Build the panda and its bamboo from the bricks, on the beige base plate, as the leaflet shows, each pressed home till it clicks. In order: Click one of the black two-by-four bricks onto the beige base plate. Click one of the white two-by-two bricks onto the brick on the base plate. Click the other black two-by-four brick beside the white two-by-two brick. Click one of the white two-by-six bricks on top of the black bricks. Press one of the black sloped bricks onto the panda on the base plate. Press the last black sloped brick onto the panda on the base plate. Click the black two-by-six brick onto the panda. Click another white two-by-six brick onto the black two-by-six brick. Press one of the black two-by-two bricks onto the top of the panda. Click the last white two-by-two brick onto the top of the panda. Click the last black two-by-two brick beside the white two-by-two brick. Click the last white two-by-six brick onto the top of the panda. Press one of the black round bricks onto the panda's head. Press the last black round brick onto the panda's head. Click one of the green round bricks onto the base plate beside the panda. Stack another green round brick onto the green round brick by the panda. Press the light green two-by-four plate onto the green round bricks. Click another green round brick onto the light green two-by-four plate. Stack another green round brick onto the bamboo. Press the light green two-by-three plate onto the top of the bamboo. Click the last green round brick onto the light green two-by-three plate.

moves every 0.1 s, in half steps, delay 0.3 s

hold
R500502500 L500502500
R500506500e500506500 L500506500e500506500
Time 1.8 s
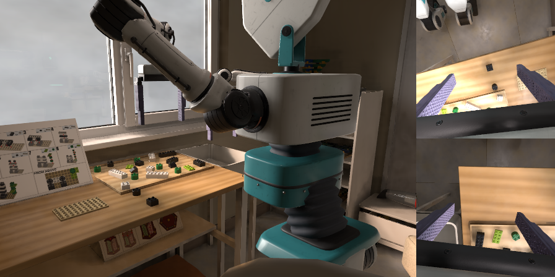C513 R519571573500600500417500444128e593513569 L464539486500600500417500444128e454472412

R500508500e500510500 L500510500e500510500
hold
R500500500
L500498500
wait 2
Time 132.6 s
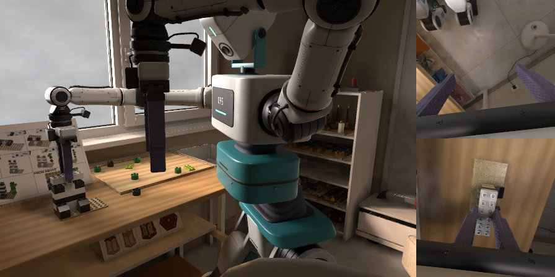C513 R384586488500600500567500426031e442523535 L474540387500600500523500403128e540473351

R500518500
R500524500
R500534500500500500500
R500544500
R500546500
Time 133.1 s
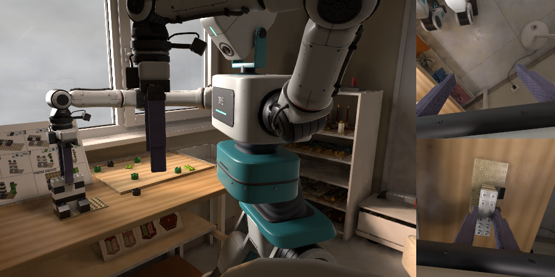C513 R384588488500600500567500426031e442524536 L474540387500600500523500403128e540473351

hold
hold
R500516502
R500502502502500498513
R500500502
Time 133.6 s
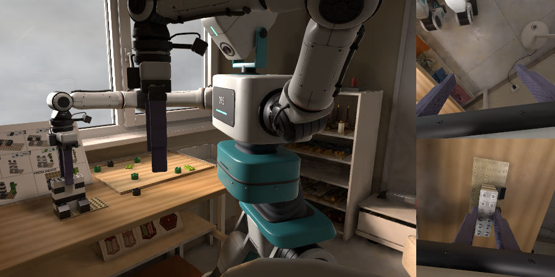C513 R384590488499600500567500425031e442526536 L475540387500600500523500403128e540473351

hold
hold
hold
hold
R502480500
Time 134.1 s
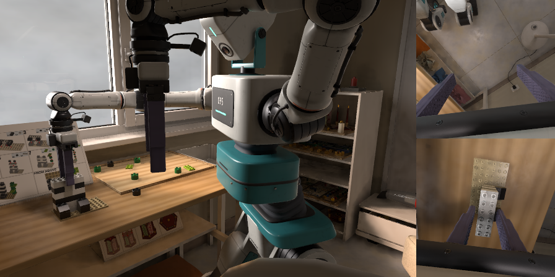C513 R384590488500600500567500425044e442525536 L474540387500600500523500403128e540473351

R504462501e501476506 Le500500500
R516454512
R532460525500498500500
R553478542
R572496556500498498500
R579514562500496498500
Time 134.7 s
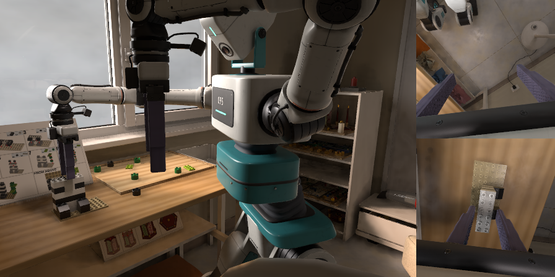C513 R387582489500600500567501426044e443521541 L474540387500600500523500403128e540473351

R579522562500496498493e543510592
R578530561500496498500e544506586
R578534559e549510579
R578540559499498496500
R574542557500496498500
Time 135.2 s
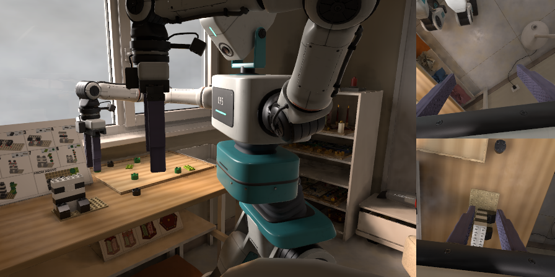C513 R406584505499600500569501428044e453523567 L474540387500600500523500403128e540473351

R569548554500496498500
R564556549
R548558537500498498500
R532556525
R516544514
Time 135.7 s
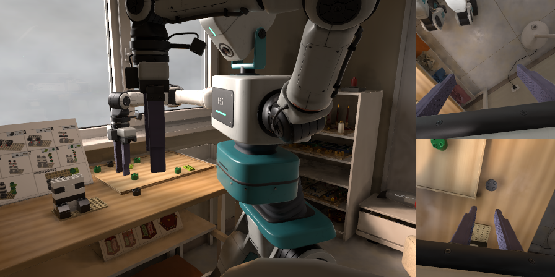C513 R426595520499600500571500430037e468527585 L474540387500600500523500403128e540473351

R507530505
R502516500
hold
R500500500500498500500
hold
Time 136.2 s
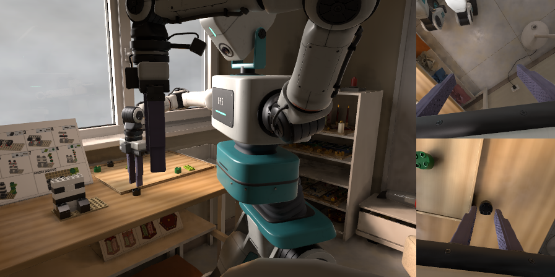C513 R432607525500600500572500430037e472530588 L474540387500600500523500403128e540473351

hold
R500514500
R500530500
R500536500
R500530500
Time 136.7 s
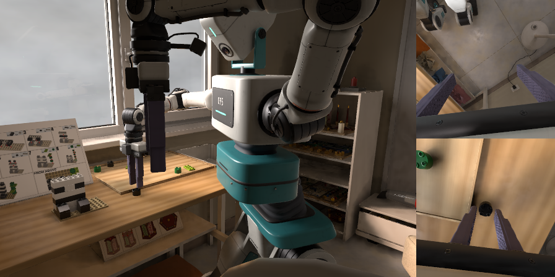C513 R432607525500600500572500431037e472530588 L474540387500600500523500403128e540473351

R500518500
hold
hold
R500500500500500500463
hold
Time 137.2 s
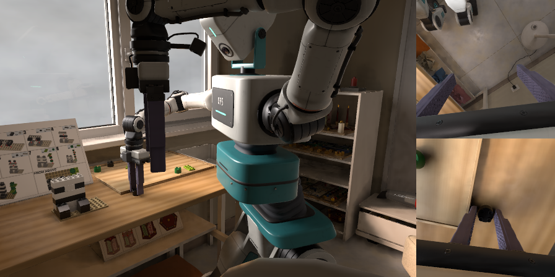C513 R432614525500600500572500431037e471532587 L474540387500600500523500403128e540473351

hold
hold
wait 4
R498482498
R493462495
R479446481e479480485
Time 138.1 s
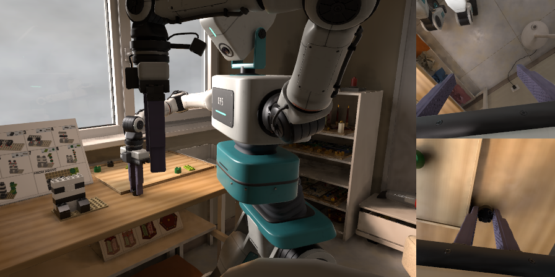C513 R432615525500600500572500431030e471532587 L474540387500600500523500403128e540473351

R460438468502502500500
R445436458
R438438451500502500500
R433442448500504500500
R431444446
